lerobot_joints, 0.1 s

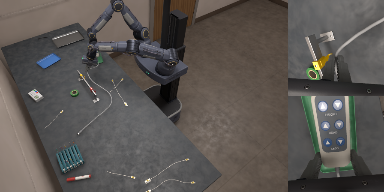R joints -12 31 -37 98 -1 48 89, 458 -341 55, 0 0 -100, -95 30 0, 54. L joints -27 70 24 50 -54 61 -56, 620 -156 97, 38 -9 -92, -85 37 -39, 5. Torso joints 501. Base. Camera 970 1120 1239, -38 -53 -76, -82 58 0
{"right_j1.pos": -12.4, "right_j2.pos": 31.5, "right_j3.pos": -36.8, "right_j4.pos": 98.5, "right_j5.pos": -1.0, "right_j6.pos": 48.2, "right_j7.pos": 88.8, "right_grip.pos": 50, "left_j1.pos": -27.1, "left_j2.pos": 69.6, "left_j3.pos": 23.7, "left_j4.pos": 50.5, "left_j5.pos": -54.4, "left_j6.pos": 61.4, "left_j7.pos": -55.5, "left_grip.pos": 5, "t1.pos": 501.2, "forward.pos": 0.0, "left.pos": 0.0, "turn_left.pos": 0.0}

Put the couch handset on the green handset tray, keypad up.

{"right_j1.pos": -12.1, "right_j2.pos": 31.9, "right_j3.pos": -36.7, "right_j4.pos": 98.5, "right_j5.pos": -0.9, "right_j6.pos": 47.7, "right_j7.pos": 88.7, "right_grip.pos": 40, "left_j1.pos": -27.1, "left_j2.pos": 69.6, "left_j3.pos": 23.7, "left_j4.pos": 50.4, "left_j5.pos": -54.4, "left_j6.pos": 61.5, "left_j7.pos": -55.6, "left_grip.pos": 0, "t1.pos": 501.2, "forward.pos": -0.2, "left.pos": -0.2, "turn_left.pos": 0.0}
